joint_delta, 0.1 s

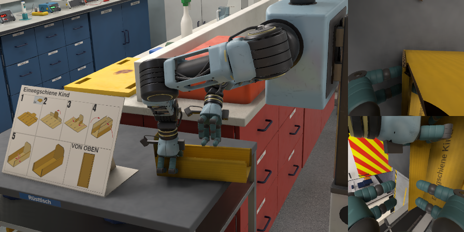R joints 25 49 -56 112 -91 57 -64, 337 -41 105, -15 73 -67, 14 -65 -75, 33, tips 19 -25 109, 19 25 110, -19 25 109, -19 -25 109. L joints 76 7 -119 73 -95 55 -7, 446 4 5, 0 -3 -100, 21 -98 3, 12, tips 19 17 107, 19 -11 104, -19 -12 104, -19 16 106. Torso joints 782. Base. Camera -225 1252 723, 43 -83 -34, -89 -44 -5

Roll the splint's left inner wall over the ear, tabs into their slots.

R489428458513426462568499t500499500i500500500m500500501r500499499 L499499500498500500500489t500491492i500510493m500511492r500484487 B500500500
